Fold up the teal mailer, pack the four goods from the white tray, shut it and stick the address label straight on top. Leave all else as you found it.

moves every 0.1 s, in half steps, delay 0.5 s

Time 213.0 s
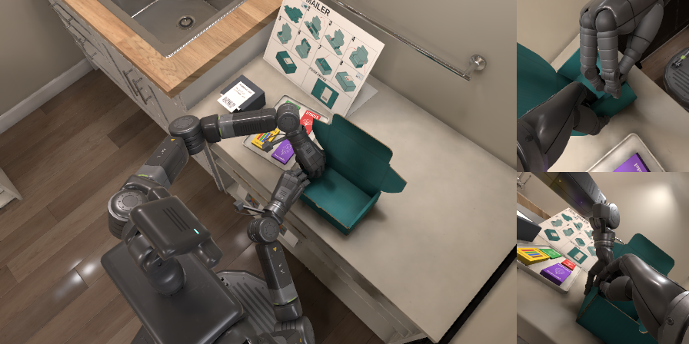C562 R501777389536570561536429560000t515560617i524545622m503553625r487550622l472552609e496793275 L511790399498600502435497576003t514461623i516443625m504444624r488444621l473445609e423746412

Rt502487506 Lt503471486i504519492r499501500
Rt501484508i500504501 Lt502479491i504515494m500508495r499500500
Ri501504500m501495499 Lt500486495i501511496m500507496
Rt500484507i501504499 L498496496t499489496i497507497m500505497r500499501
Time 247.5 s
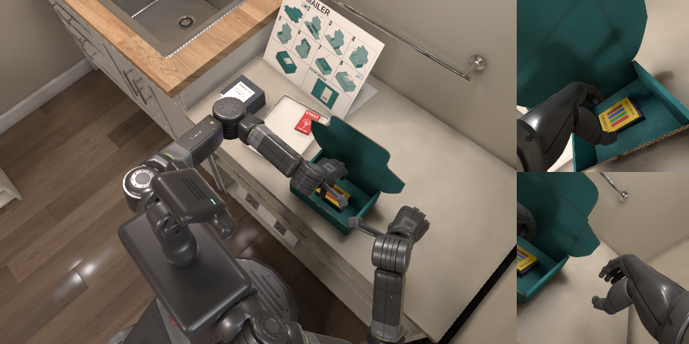C562 R567754339511598514561482577040t515519624i521575626m503574625r487575621l472577609e543763256 L526773383500600500431500428070t515496624i521411625m504411625r488410622l472410609e451731422

L416518590498564502500e313496526
L436534595498566502500e334500507
L462546604498568500500e376504493
L489550611498566498500
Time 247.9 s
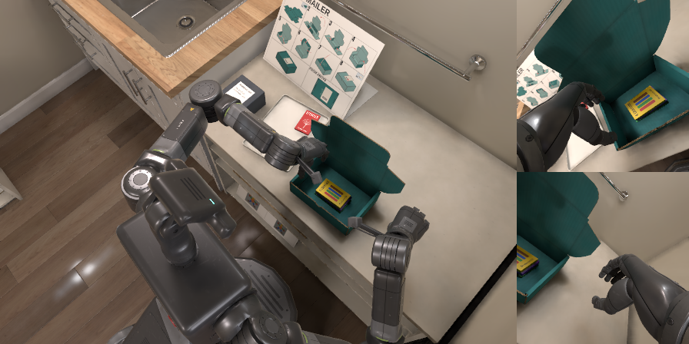C562 R567754339511598514561482577040t515519624i521575626m503574625r487575621l472577609e543764256 L512761392499600501425500434070t515496624i521411625m504411625r488410622l472410609e437727430

L515546613498564498500
L539540610498564498500
L559528608500564498500
R500498498 L568518599500562496500
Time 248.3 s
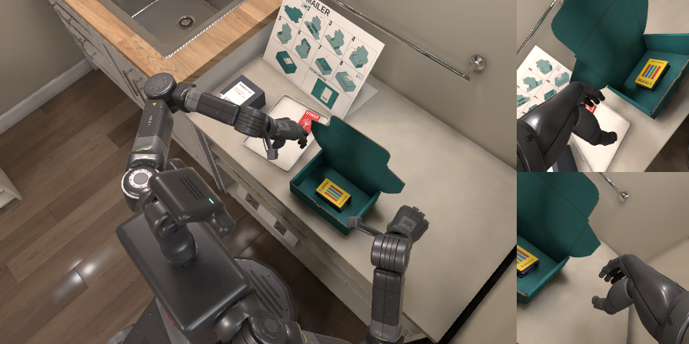C562 R567754339511598514561482577040t515519624i521575626m503574625r487575621l472577609e543764256 L496763408497600501405498468070t515496624i521411625m504411625r488410622l472410609e404726436

L568508583502556496500
L565502569502550496500
L550498552502538498500
L529498527502522498500
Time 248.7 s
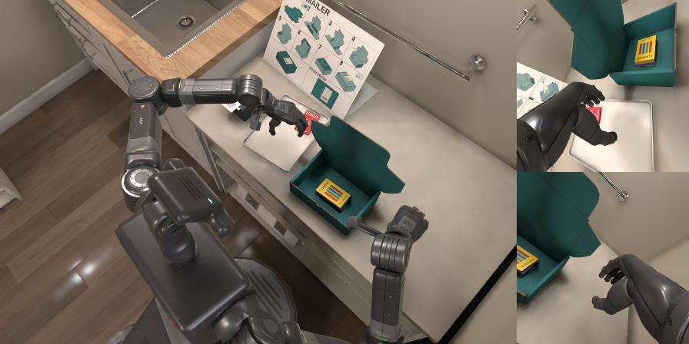C562 R567754339511598514561482577040t515519624i521575626m503574625r487575621l472577609e543764256 L497773430498600500401498510070t515496624i521411625m504411625r488410622l472410609e397728435

hold
hold
hold
L500522504500502500500
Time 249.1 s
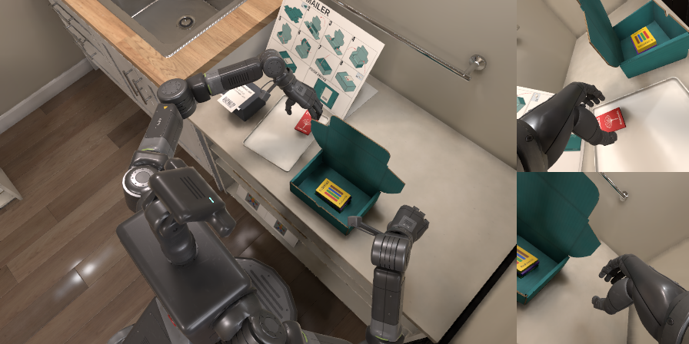C562 R567754339511598514561482577040t515519624i521575626m503574625r487575621l472577609e543763256 L511775446499600500411500546070t515496624i521411625m504411625r488410622l472410609e419732434

L504546506
L504562504500504502500
L502558502
L500548500500502500500e510516494
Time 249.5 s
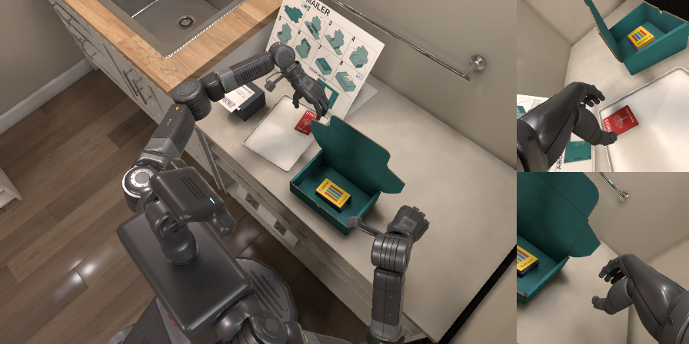C562 R567754339511598514561482577040t515519624i521575626m503574625r487575621l472577609e543763256 L515775450500600500416500555070t515496624i521411625m504411625r488410622l472410609e427731432

L498536498
L498528498
L498524498
L500516498
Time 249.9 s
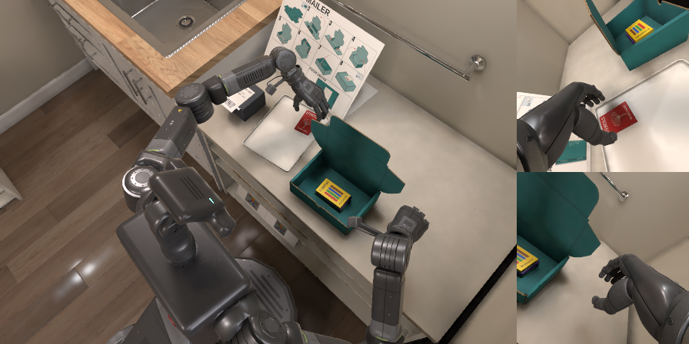C562 R567754339511598514561482577040t515519624i521575626m503574625r487575621l472577609e543764256 L515782451500600500417500556070t515496624i521411625m504411625r488410622l472410609e429734431

hold
hold
Lm499500500
hold
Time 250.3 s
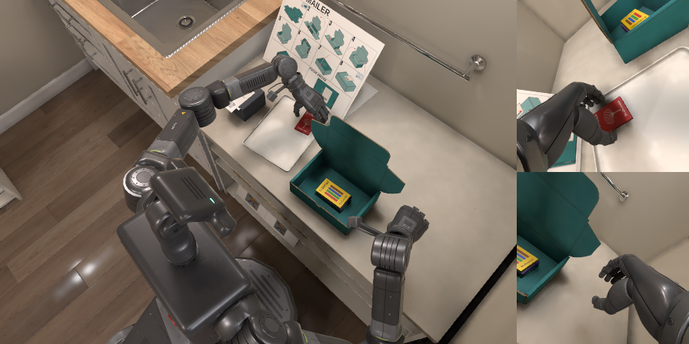C562 R567754339511598514561482577040t515519624i521575626m503574625r487575621l472577609e543764256 L515791451500600500418500557070t515496624i521411625m504411625r488410622l472410609e430737430

Lt500495500i500506500m499505500r500505500l500504500
Ll500504500
Lt500495500i500506500r500505500
Lt500495500i500505500m500505500r500505500
Lt500495500i500505500r500505500l499497498
Lt500495500i500505500m500505500r500505500
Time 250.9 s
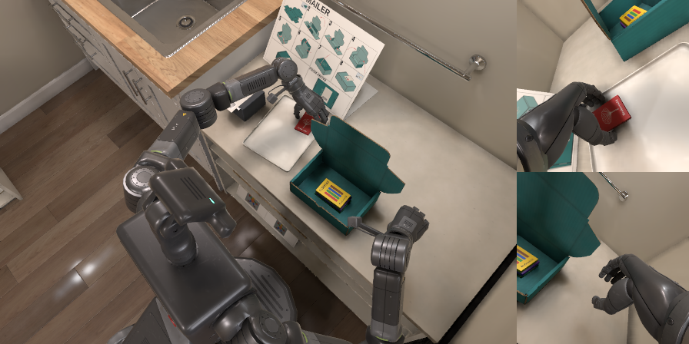C562 R567754339511598514561482577040t515519624i521575626m503574625r487575621l472577609e543764256 L516793451500600500418500557069t515496624i521411625m504411625r488410622l472410609e431738430

Lt500495500i500505500m500504500r500505500l499492498
Lt499500500i499500500m500504500r500505500
Lt500499500m500499500r500504500
Lt500493500i500503500m501500500r500501500
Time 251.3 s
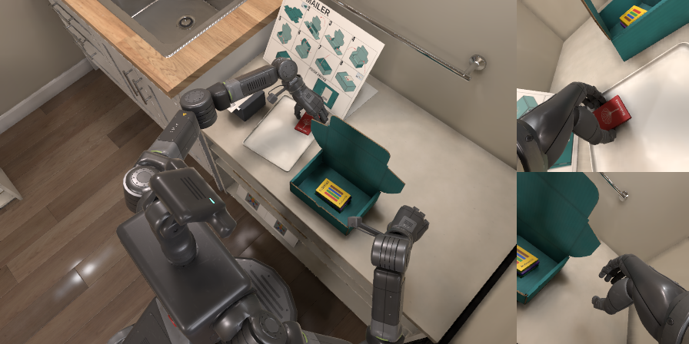C562 R567754339511598514561482577040t515519624i521575626m503574625r487575621l472577609e543764256 L516793451500600500418500557057t515490624i521419625m504417625r488418622l473417611e431738430

Lt501486499i500506500m501501500r500501500
Lt501484498i500508499m500503499r500503499l500501500
hold
Lt500485499i500510499m500505500
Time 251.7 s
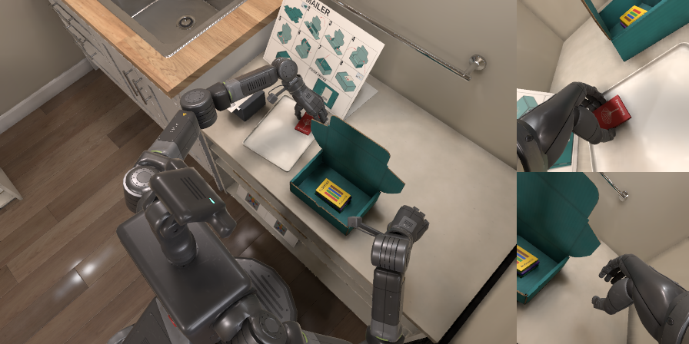C562 R567754339511598514561482577040t515519624i521575626m503574625r487575621l472577609e543764256 L516793451500600500418500557053t515489624i521421625m504421625r488423622l472411609e431738430

Lm500505500l500502500
Lt500485498
hold
L496496500i500509499r500502500l500501500
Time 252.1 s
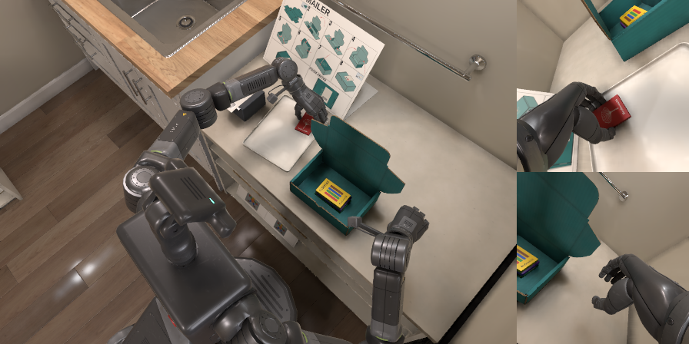C562 R567754339511598514561482577040t515519624i521575626m503574625r487575621l472577609e543764256 L516793451500600500418500557051t516487624i521421625m504421625r488423622l472411609e431738430

L496478500
L494458496500498500500
L477444481500488500500t499485498l500501500
L454444464500476500500
L436442449500464500500e377476523
L431438437498460498500e377466517
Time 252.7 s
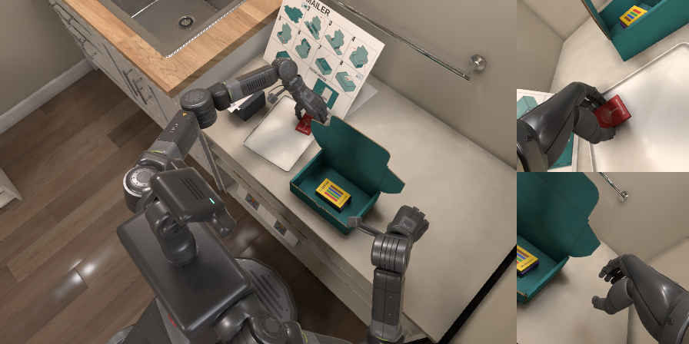C562 R567754339511598514561482577040t515519624i521575626m503574625r487575621l472577609e543764256 L516793451500600500418500557051t516487624i521421625m504422625r488424621l472413609e431738430

L435432425498458498500t502485499r500501500l500501500
L440432416496458500500
L454432412496458500500
L466434405496456500500
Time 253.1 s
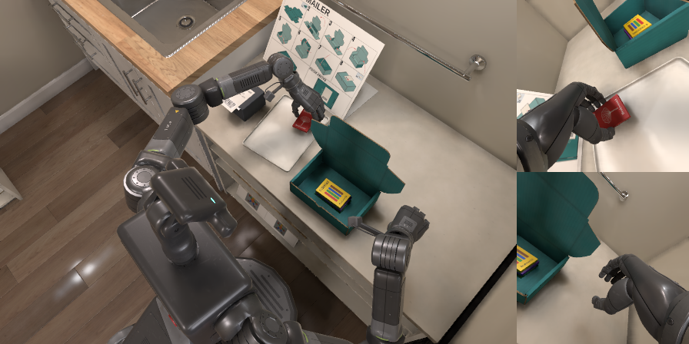C562 R567754339511598514561482577040t515519624i521575626m503574625r487575621l472577609e543764256 L512784448500600500414500550051t514487624i521421625m504421626r488425621l472414609e422735433

L482440399498456500500t501485498i499509499l500501500
L497446392498456502500
L517460391498458502500
L538478392498458502500
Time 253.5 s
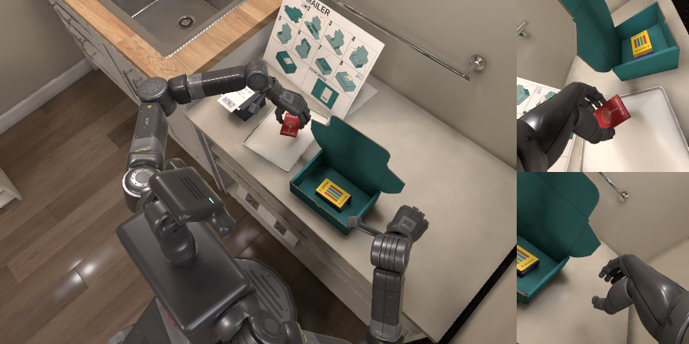C562 R567754339511598514561482577040t515519624i521575626m503574625r487575621l472577609e543764256 L499773435500600500403500525051t515487625i521421625m504421626r488426621l472415609e399729435

L554496400498458502500
L568512407500458500500e642506492
L577526417500458500500
L581542427500458500500
